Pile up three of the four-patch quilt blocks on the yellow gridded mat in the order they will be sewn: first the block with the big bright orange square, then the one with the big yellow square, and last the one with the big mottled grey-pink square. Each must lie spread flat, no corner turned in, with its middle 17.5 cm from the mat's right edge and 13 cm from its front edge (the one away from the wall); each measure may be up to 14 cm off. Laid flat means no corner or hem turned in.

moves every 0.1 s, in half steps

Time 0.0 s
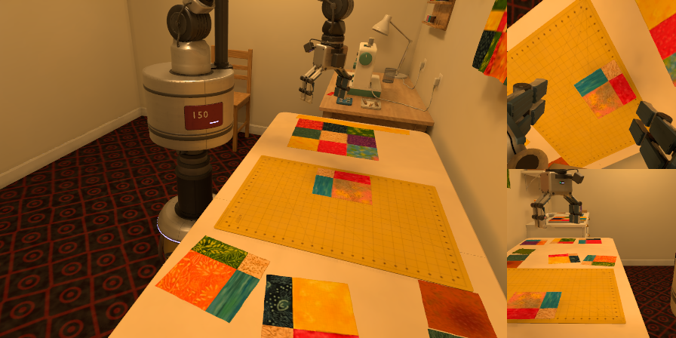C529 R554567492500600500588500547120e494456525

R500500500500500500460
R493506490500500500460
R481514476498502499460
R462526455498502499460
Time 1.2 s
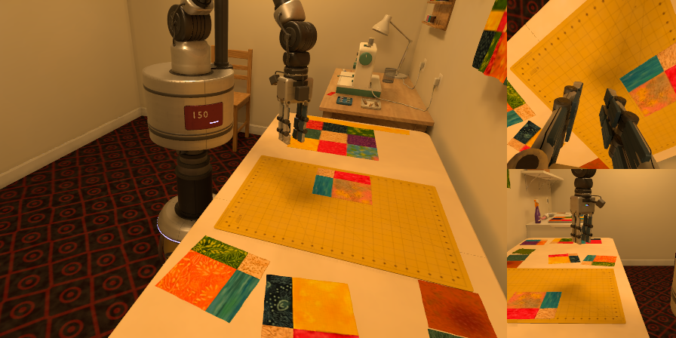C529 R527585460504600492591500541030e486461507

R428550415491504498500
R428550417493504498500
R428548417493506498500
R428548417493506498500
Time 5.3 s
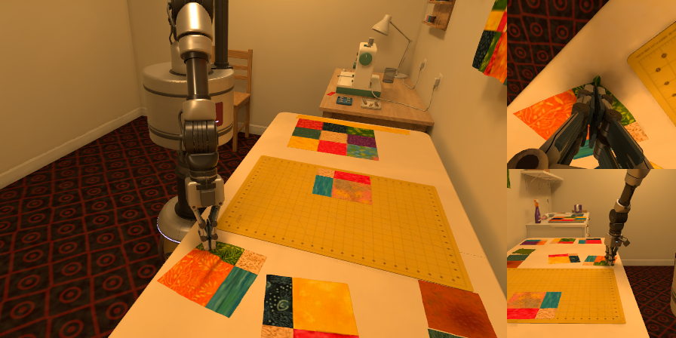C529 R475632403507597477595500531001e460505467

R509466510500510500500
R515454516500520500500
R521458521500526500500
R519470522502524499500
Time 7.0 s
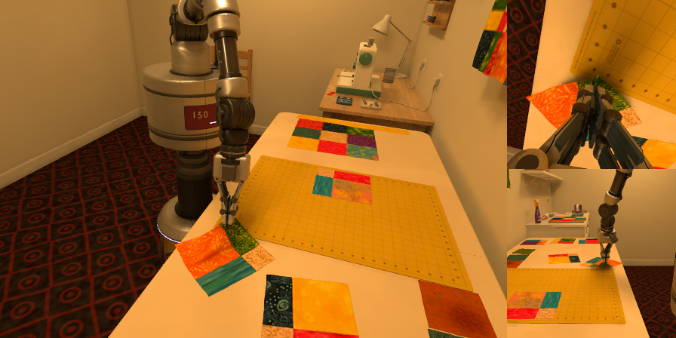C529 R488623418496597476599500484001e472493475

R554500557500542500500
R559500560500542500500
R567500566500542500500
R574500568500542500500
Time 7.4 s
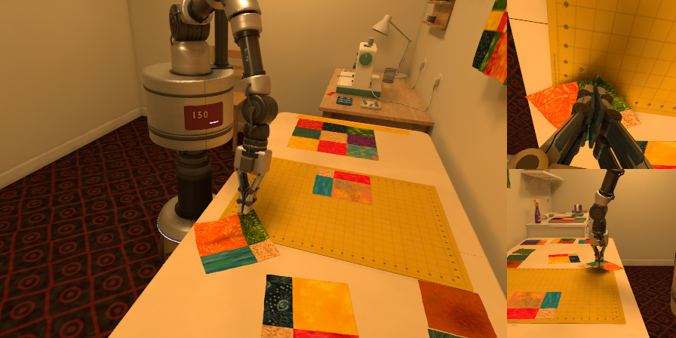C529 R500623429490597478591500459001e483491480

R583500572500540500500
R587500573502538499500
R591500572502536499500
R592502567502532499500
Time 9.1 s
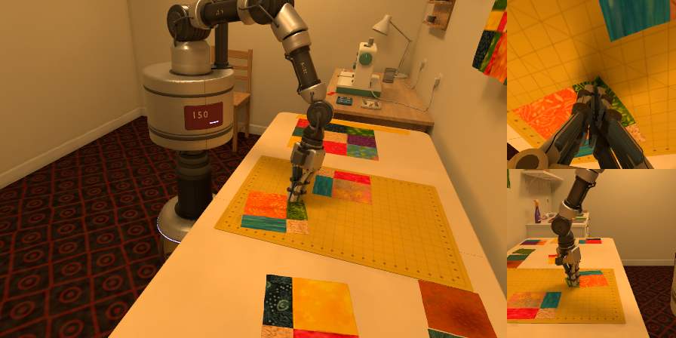C529 R536631456481597484565500424001e509504497

hold
hold
hold
hold
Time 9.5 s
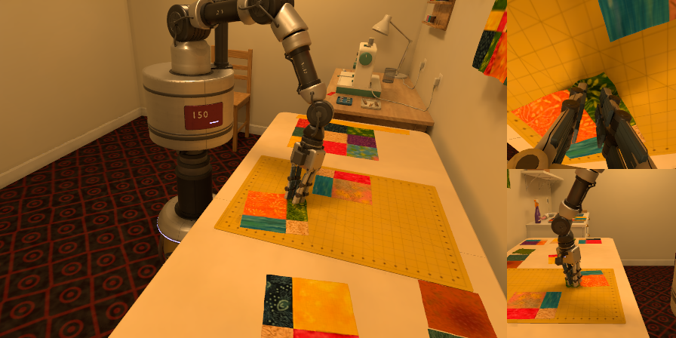C529 R536631456482597484565500424024e509504497

hold
hold
hold
hold
hold
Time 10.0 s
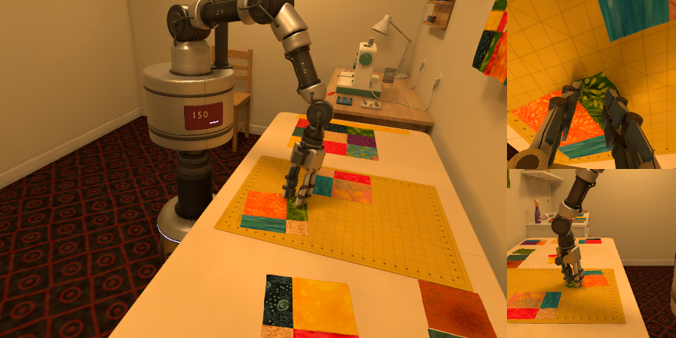C529 R536631456482597484565500424040e509504497

R498478499
R497454497500498500500
R496432478496492501500
R490432457494484502500
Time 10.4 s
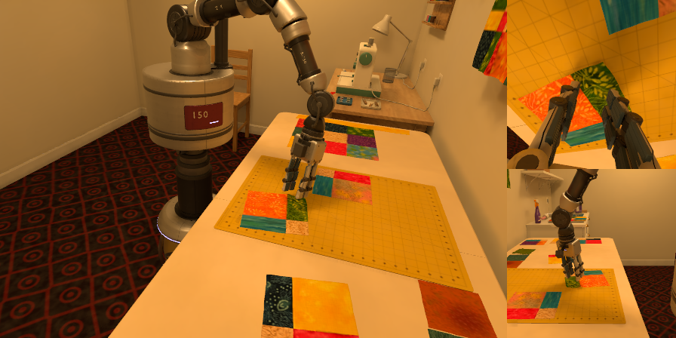C529 R535623454482597482568499426041e508498498

R485450432490474503500
R480472416488466503500
R478486409487462506500
R477488405487460506500
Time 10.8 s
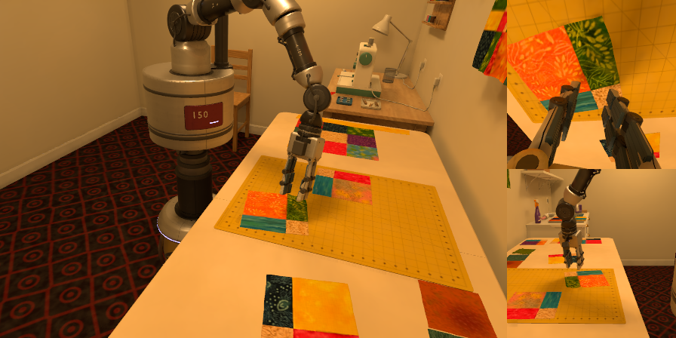C529 R531617438485595472582496443041e503494495

R479488404485462504500
R477490407485462504500
R479490406485462504500
R479490404487460504500
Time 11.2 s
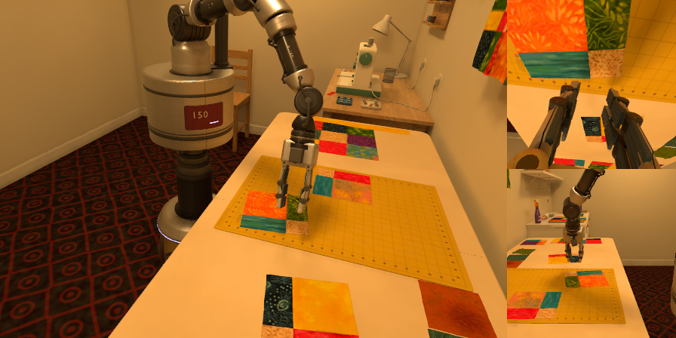C529 R527615420490591461594495465041e498496489

R477490407487462504500
R477490407487462504500
R479492404485462504500
R478496402485462504500
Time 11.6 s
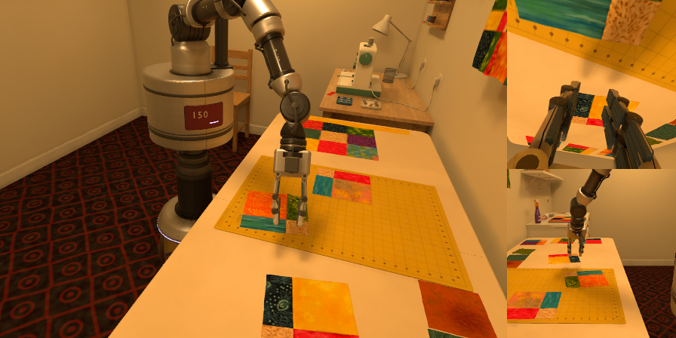C529 R524614405498588453599495487041e492499483

R477502398485462504500
R476510396487462504500
R476520395488464503500
R477528398488466501500
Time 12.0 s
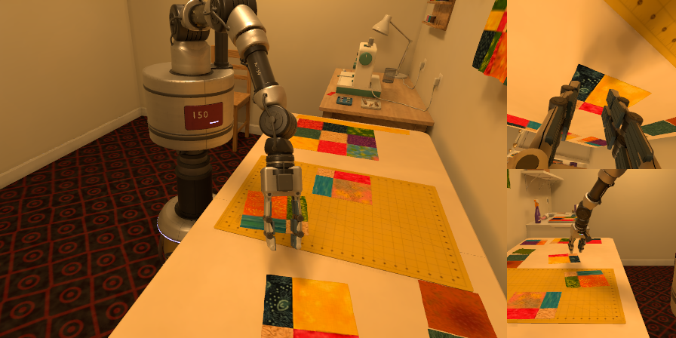C529 R519616384509584446599498514041e484508476

R480528416490474501500
R486522437492480500500
R494510464
R498504484
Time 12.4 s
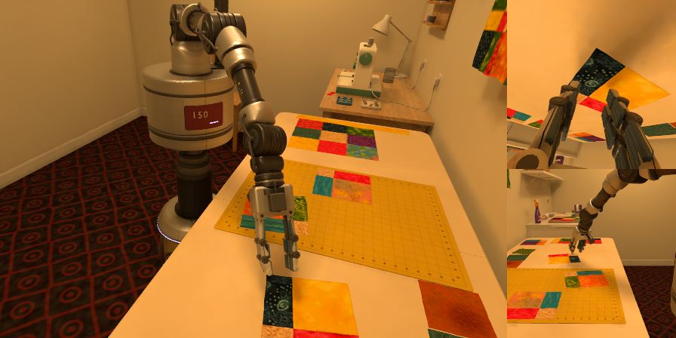C529 R516619373515581444597500525041e479521472

R501500498498500501500
R502500499498500501500
hold
hold
hold
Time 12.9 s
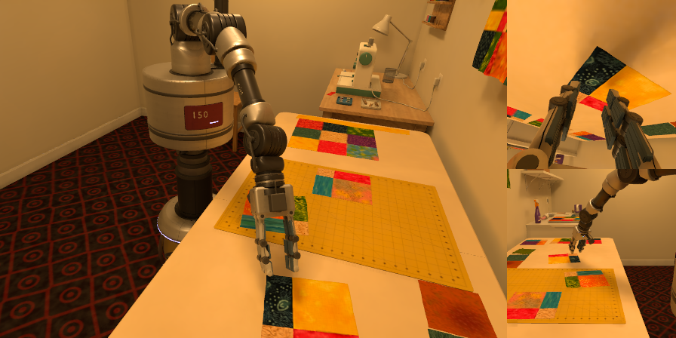C529 R516619373515581443597500525041e479522472

R502522506500500500488
R503540510
R501552512
R502542508
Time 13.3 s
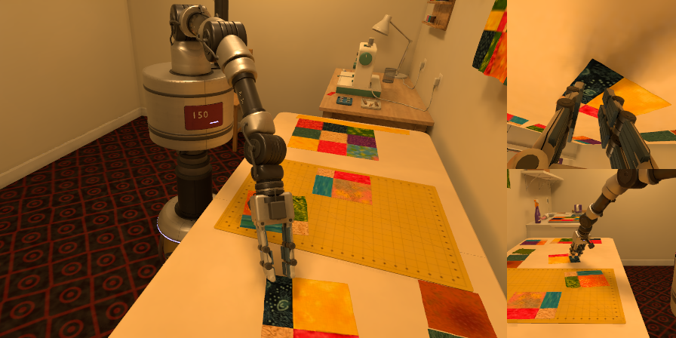C529 R517626374515581443597500526029e479526472

R500538506
R501532502
R500522500
hold
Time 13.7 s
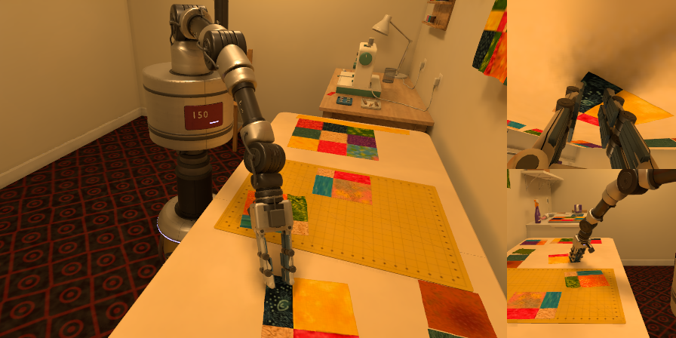C529 R517631375515581443597500526029e479532472

hold
R499504502502500499490
R497504503502500499490
R497504503502500499490
R499504502500500500490
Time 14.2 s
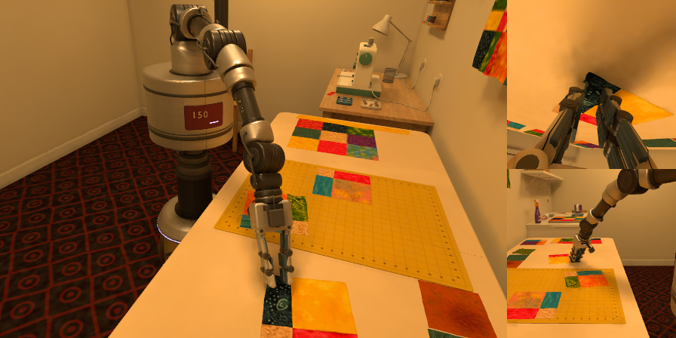C529 R517631375515581443597500526023e479531472

R501504502500502500490
R501506502500502500490
R501506502500500500492
R498504501500500500495
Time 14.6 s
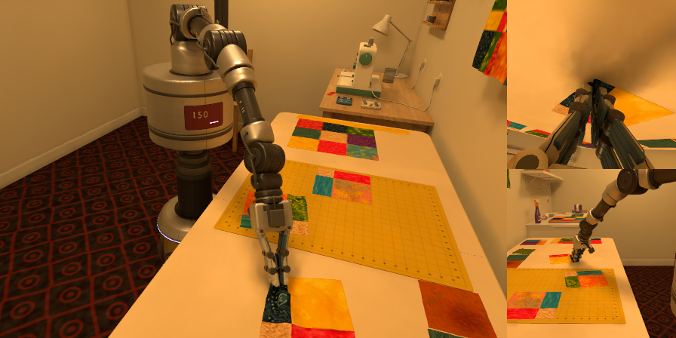C529 R517631375515581443597500525006e479531472

hold
R500500500
R504480505502504499500
R507458510502510499500
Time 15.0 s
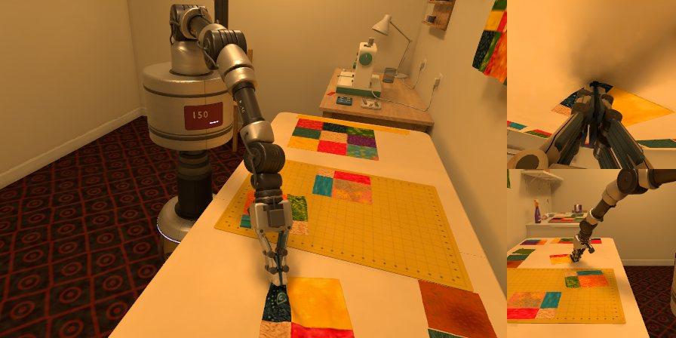C529 R516631375515581443597500525002e479530472

R512440519502520499500
R512444528502526501500
R515458529502526501500
R511470524502522501500
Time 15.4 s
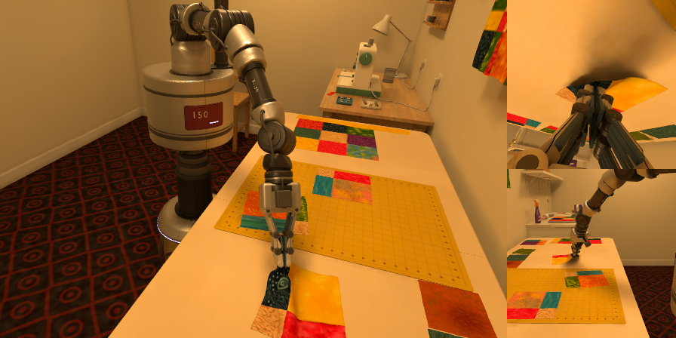C529 R519620379506582442599500511002e484519474

R507484517
hold
hold
hold
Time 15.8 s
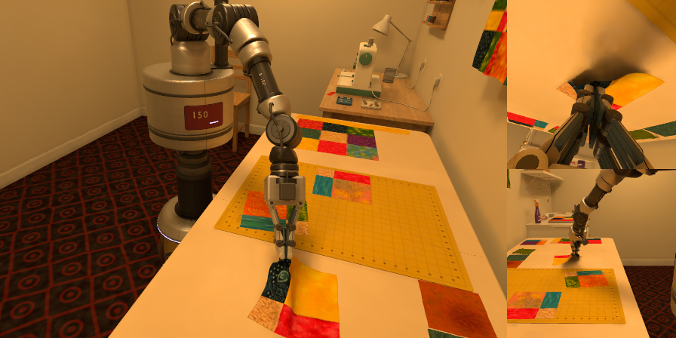C529 R520618381503582443600500505002e486516475

R505500511502508499500
R510500526504518499500
R517500545504530501500
R520500557504536501500
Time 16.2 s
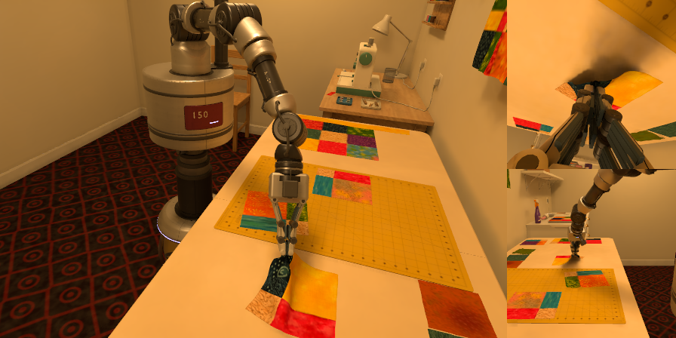C529 R521618386498583444600500495002e488515477

R524500570506540500500
R524498583508540498500
R524498597510538497500
R521500608510534497500
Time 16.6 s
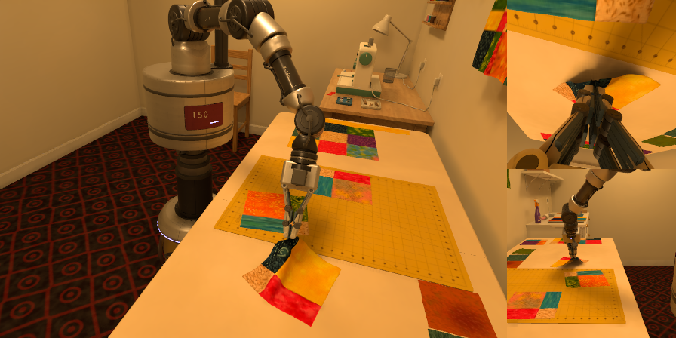C529 R525618400485585450596499471002e496512483

R519500615510526497500
R511500619512518497500
R506498621512508497500
R499500619512502497500
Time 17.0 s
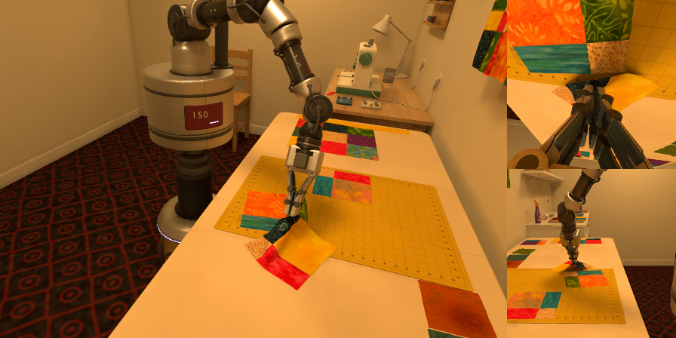C529 R528618422481589458591500458002e502501490

R493500621512496497500
R489500620512492497500
R482500620511486495500
R475502615512484497500
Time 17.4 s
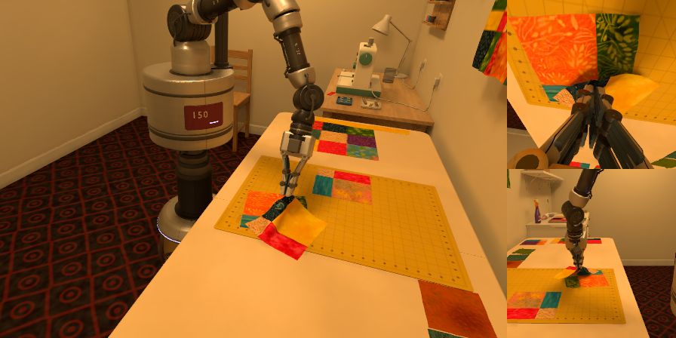C529 R526618444485591462593500462002e504490498

R469508611512482497500
R468516605510482497500
R470526592508484498500
R475532574506486498500
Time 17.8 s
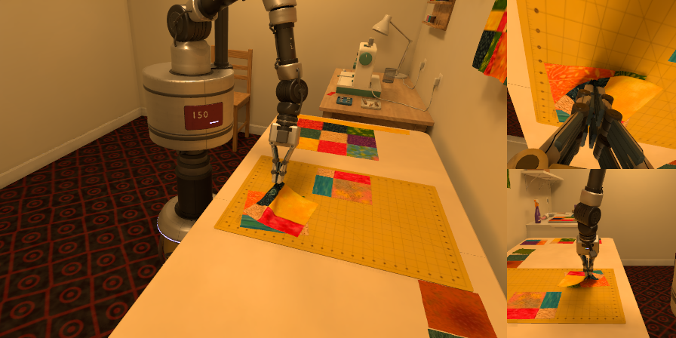C529 R522619462490593465596500472002e504483503

R482536547
R489538528502494501500
R495536512
R499534504
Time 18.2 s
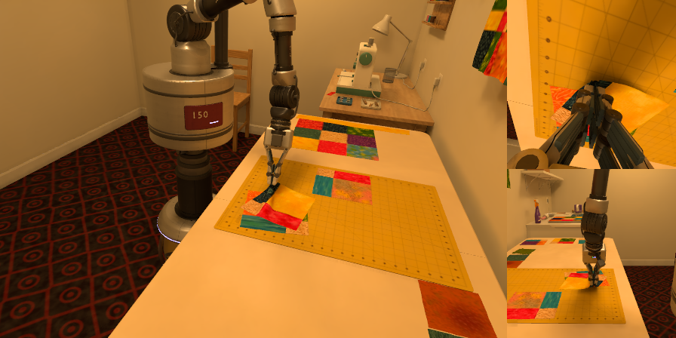C529 R519627470492594467597500478002e507487504

R498522499
hold
hold
hold
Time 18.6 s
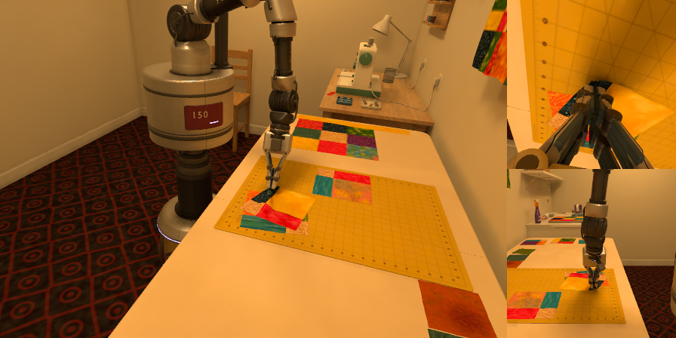C529 R518630470492594467597500478002e508489503

R502500499500500500540
hold
hold
hold
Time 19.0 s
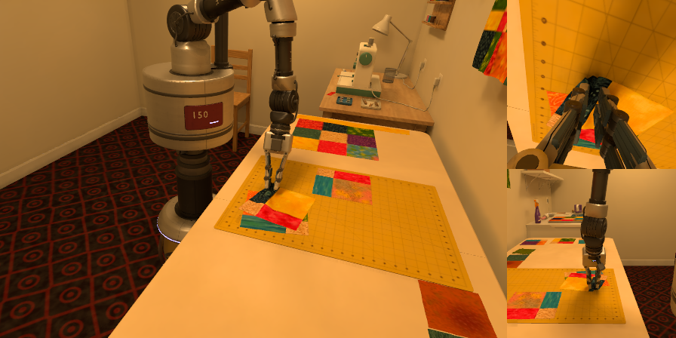C529 R519630470492594467597500478020e508489503

hold
hold
hold
hold
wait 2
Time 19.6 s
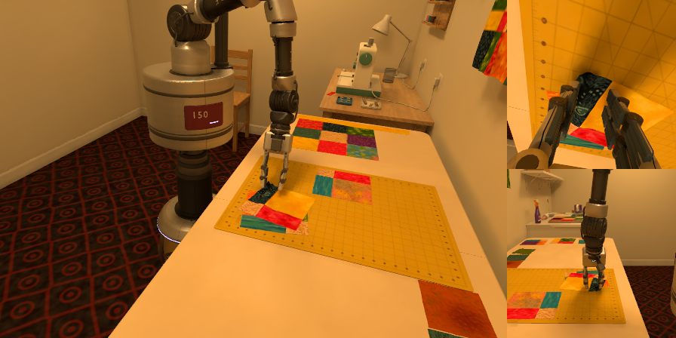C529 R519630470492594467597500478042e508489503

R499476502
R501452502501502498500
R513434501505508494500
R525438501512516492500
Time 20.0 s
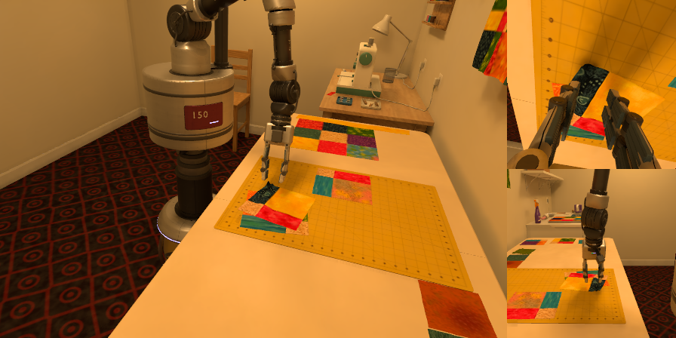C529 R519621470493595469597499475042e505483505

R542454500518524489500
R551470502521528486500
R551486504522530483500
R552490502522532483500
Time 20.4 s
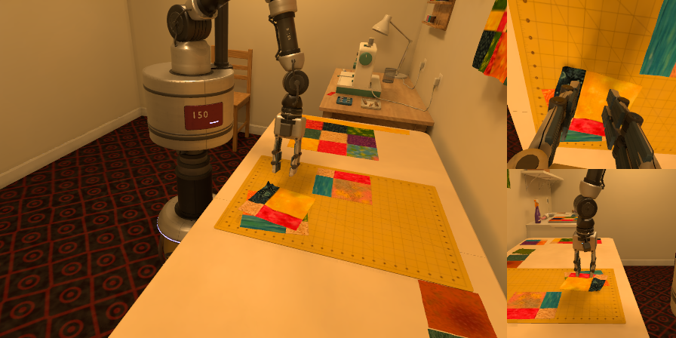C529 R528615471497598482590495458042e502478505

R551492502522532483500
R553492503522530483500
R552494506522530481500
R553494503522530481500
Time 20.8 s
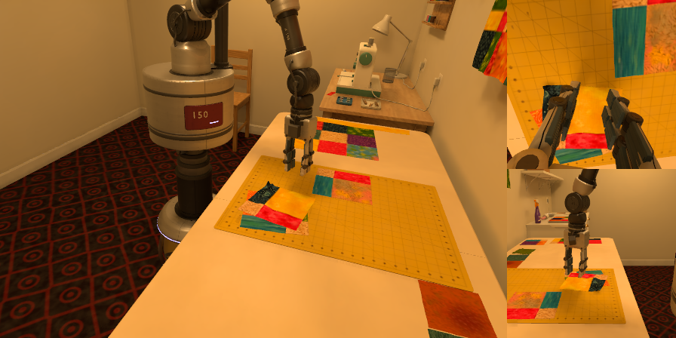C529 R538614471506600495579493440042e502480503

R551496504522530483500
R553498503524530483500
R554504505524530483500
R555508503522530483500
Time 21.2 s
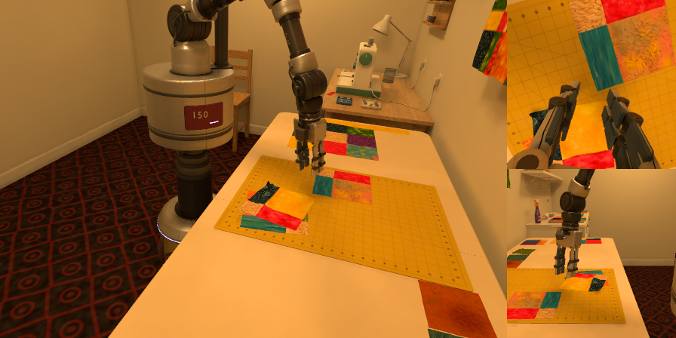C529 R548614472517598508566495425042e502483500

R557518502520530484500
R555526503520528484500
R547530503517524487500
R536526502514518490500
